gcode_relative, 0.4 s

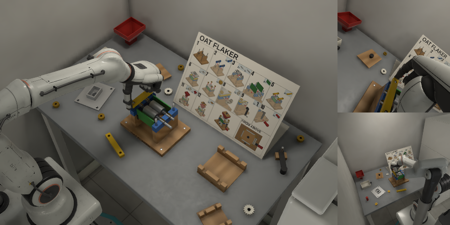R 527 10 1003, 0 0 -100, 100 -1 0, 76, tips 21 0 177, 21 131 178, 9 64 89, -14 61 80, -31 59 72. Base. Camera -110 -724 2101, 45 43 -78, 67 -74 -2

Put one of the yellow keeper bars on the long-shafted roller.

G91 G1 X-0.3 Y1.8 Z-9.5 A0.0 B0.0 C0.0 S61.3
